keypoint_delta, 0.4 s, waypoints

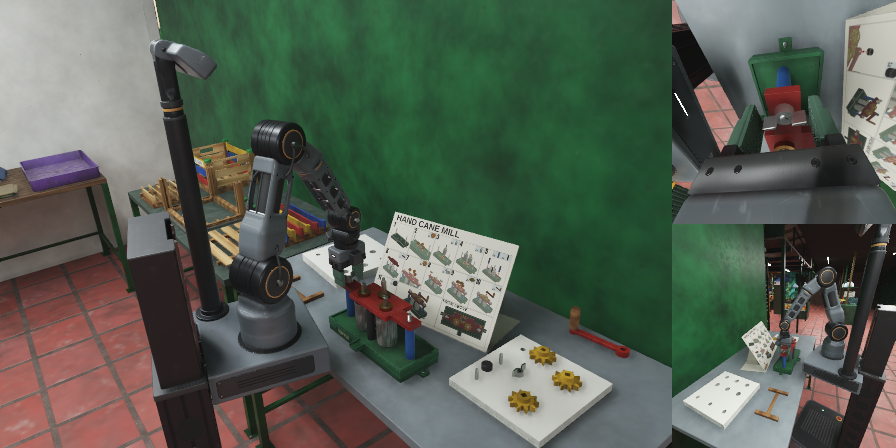R -17 752 1335, 0 100 0, 78 0 63, 56. Base. Camera 918, -3 40 92, 100 7 0

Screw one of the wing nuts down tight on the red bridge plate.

R500500500562500471440500528
